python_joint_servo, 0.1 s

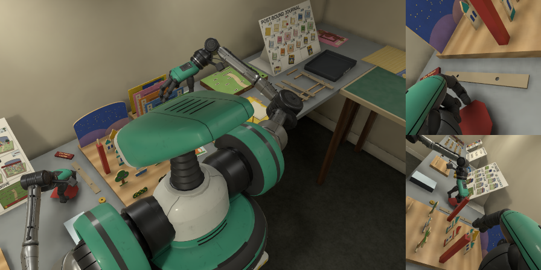R joints 64 71 -35 93 124 -83 -55, 481 -287 260, 6 25 -97, 22 94 26, 96, tips 15 -12 123, 24 105 125, 7 106 125, -10 40 66, -22 39 59. L joints 37 37 -29 97 57 -69 -16, 549 167 16, 0 -1 -100, -72 69 0, 34, tips 15 -13 111, 15 -80 112, 6 -45 63, -10 -43 56, -22 -42 51. Torso joints 229. Base. Camera -331 274 992, 56 -47 -68, -65 -76 0
right.servo_j([1.119, 1.231, -0.619, 1.628, 2.162, -1.453, -0.953])
right.gripper.move(0.096)
right.move_thumb(0.015, -0.012, 0.123)
right.move_index(0.024, 0.105, 0.125)
right.move_middle(0.007, 0.106, 0.125)
right.move_ring(-0.010, 0.040, 0.066)
right.move_little(-0.022, 0.039, 0.059)
left.servo_j([0.652, 0.654, -0.514, 1.698, 0.989, -1.198, -0.275])
left.gripper.move(0.034)
left.move_thumb(0.015, -0.013, 0.111)
left.move_index(0.015, -0.080, 0.112)
left.move_middle(0.006, -0.045, 0.063)
left.move_ring(-0.010, -0.043, 0.056)
left.move_little(-0.022, -0.042, 0.051)
torso.move(0.229)
base.move(0.000, 0.000, 0.000)

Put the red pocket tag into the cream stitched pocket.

right.move_index(0.023, 0.106, 0.125)
right.move_little(-0.021, 0.039, 0.059)
left.servo_j([0.655, 0.655, -0.514, 1.704, 0.989, -1.203, -0.270])
left.gripper.move(0.019)
left.move_thumb(0.016, -0.022, 0.109)
left.move_index(0.016, -0.072, 0.110)
left.move_little(-0.021, -0.041, 0.051)
